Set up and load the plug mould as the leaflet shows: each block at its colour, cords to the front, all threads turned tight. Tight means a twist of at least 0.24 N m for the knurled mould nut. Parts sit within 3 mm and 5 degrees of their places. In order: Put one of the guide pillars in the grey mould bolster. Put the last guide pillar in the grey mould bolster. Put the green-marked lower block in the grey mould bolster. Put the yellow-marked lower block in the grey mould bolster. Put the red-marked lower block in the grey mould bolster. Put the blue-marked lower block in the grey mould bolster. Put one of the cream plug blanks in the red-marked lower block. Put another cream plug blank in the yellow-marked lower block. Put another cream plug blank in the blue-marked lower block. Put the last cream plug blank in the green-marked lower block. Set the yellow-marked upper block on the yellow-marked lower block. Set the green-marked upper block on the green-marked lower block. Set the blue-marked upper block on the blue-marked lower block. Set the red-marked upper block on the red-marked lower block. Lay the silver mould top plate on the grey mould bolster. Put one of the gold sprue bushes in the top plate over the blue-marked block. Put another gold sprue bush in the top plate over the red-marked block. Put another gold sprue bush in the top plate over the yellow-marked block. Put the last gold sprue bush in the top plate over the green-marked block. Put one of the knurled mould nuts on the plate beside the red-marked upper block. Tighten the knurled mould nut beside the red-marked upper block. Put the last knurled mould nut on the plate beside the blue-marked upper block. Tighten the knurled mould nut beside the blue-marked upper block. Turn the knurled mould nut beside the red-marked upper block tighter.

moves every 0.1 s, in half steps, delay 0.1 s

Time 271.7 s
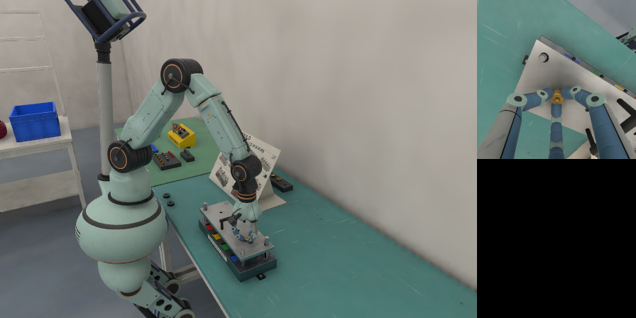C523 R505665473501600500453500588016t500486646i514509646m485509646e457537505

Rt500499500i501500500m499500500
Rt500497500i502502500m497501500
Rt500495500i504503500m496502500
Rt500492500i505503500m494503500
Rt500492500i505503500m494504500
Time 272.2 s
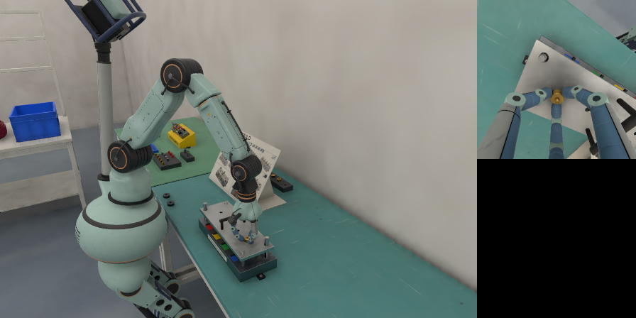C523 R505665473501600500453500588022t500483647i517510646m483510647e457536505

Rt500493499i504502500m495503500
Rt500497500i503501500m496502500
Rt500501500i503501500
Rm499501500
hold
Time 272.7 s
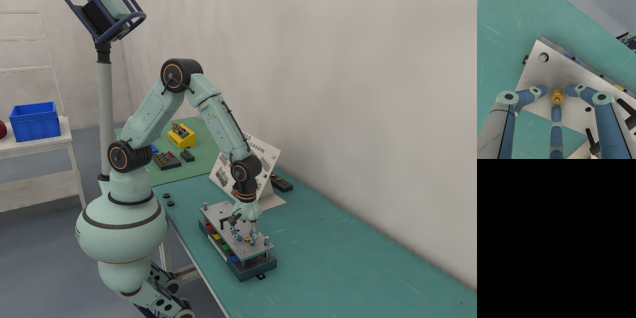C523 R505665473501600500453500588035t500475647i522513646m477513646e457537505

Ri500500501
R500498500t500498500i501500500m499501500
R500486500
R500468502i499500500m501499500
R502454510
R507448524500502500500m502499500
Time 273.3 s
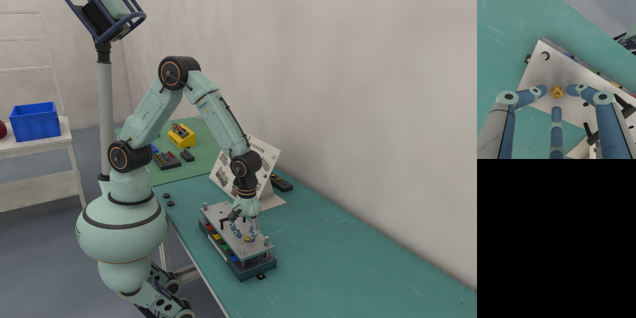C523 R506660473501600500453500588037t500474647i523513646m476514646e455535506

R517444554500508500500
R526442585500512500500
R533442603500514500500
R535442609502516500500
R535442611502516500500
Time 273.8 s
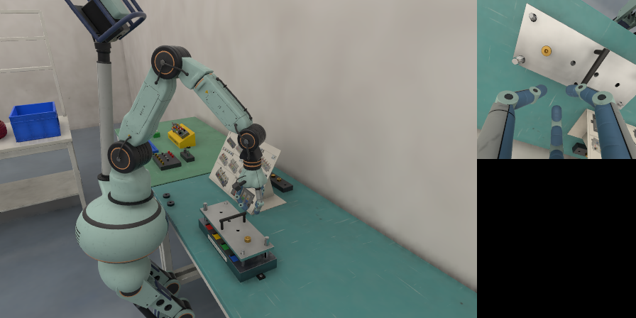C523 R512644493501600499462501592035t500474647i522513647m478513646e448528517

R535444609502514502500
R535444611502514502500
R535444611502516500500
R535442611502516500500
R535444611502516500500
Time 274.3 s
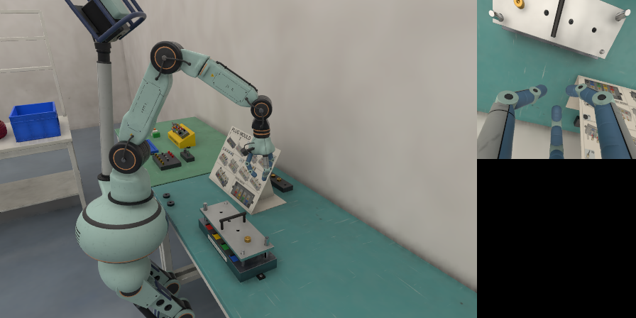C523 R521628524501600499476501597035t500474647i522513646m478513646e444525528

R537444613502516500500
R537446613502514500500
R537456615502514500500
R537468617502512500500
R541490621502510500500
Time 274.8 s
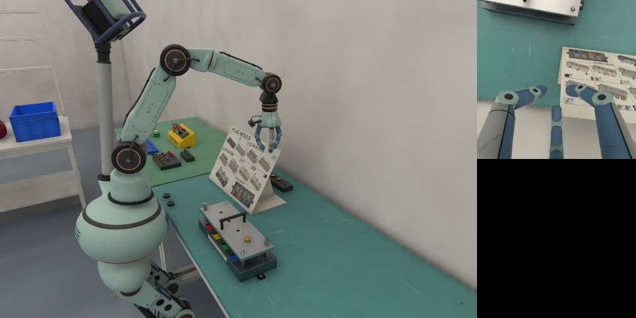C523 R531614555500600499490501599035t500474647i522513646m478513646e447528537

R541510621502508500500
R541526621502506500500
R541538617502506498500
R537554611
R531566607502502500500
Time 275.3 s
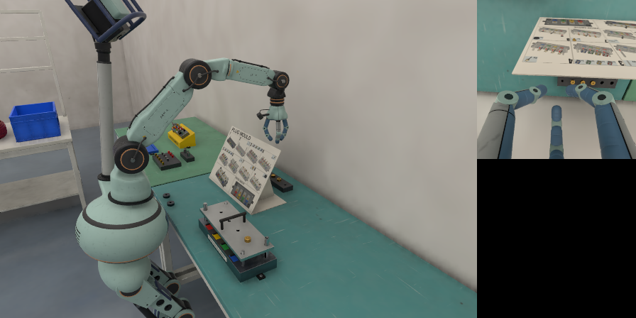C523 R541619588500600499497501600035t500474647i522513646m478513646e461542552

R525578597
R520590587502502498500
R514600580
R508602572
R500592556502502498500
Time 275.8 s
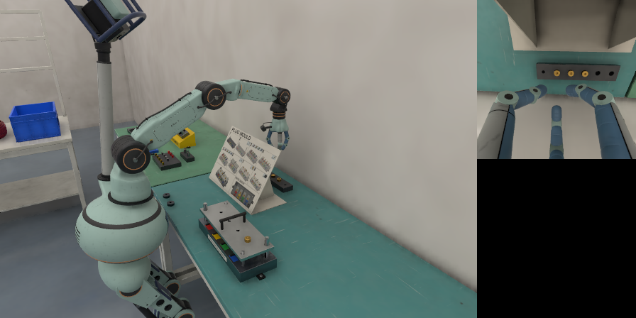C523 R546642613500600499498501600035t500474647i522513646m478513646e472565567

R491578538502504498500
R489552522
R492532510502502500500
R488538510502502500500
R484558512500504500500
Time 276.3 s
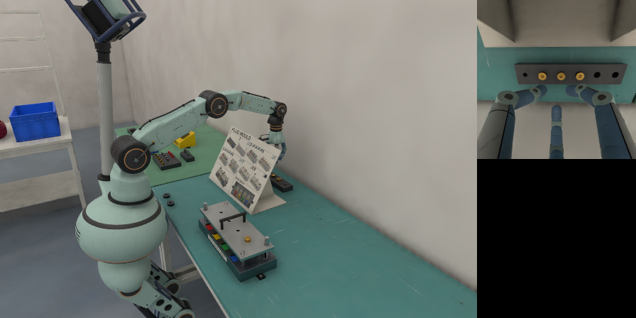C523 R544658621500600500501500600035t500474647i522513646m478513646e474575573

R486558510
R492546506
R498524502
hold
R500500500
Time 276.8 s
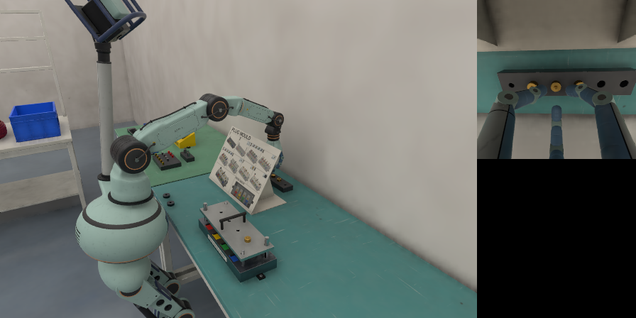C523 R542670623500600500503500600035t500474647i522513646m478513646e474579576

hold
hold
R500510500
R500522500
R502536498502502500500
R502544498
